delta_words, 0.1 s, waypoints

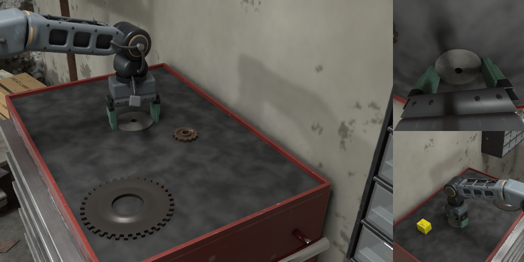R -134 513 904, 0 100 0, -93 0 -37, 89. Camera 525, 1 52 86, 100 -2 0

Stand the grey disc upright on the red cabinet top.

R right 1 up 8 away 1 tipaway 0 close 10
